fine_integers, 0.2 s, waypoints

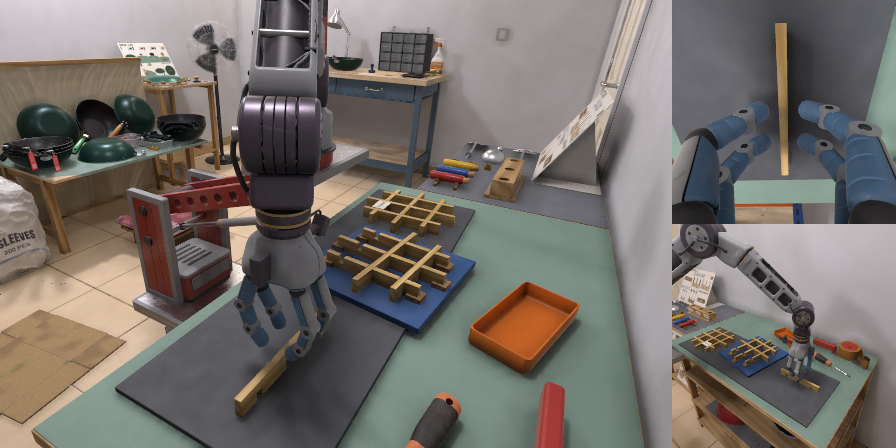R 639 -558 60, 0 0 -100, 100 2 0, 27, tips 19 -22 146, 18 22 146, -18 21 147, -18 -22 146. Base. Camera 878 -882 406, -43 80 -43, 87 49 4
63862,-55845,5982,22016,22403,-46,2727,1887,-2152,14617,1842,2175,14637,-1842,2115,14669,-1842,-2169,14643,0,0,0

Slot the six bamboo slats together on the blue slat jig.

63862,-55845,4382,22019,22402,-52,1977,1887,-1780,14618,1842,1804,14638,-1842,1666,14667,-1842,-1698,14644,-1,-2,0
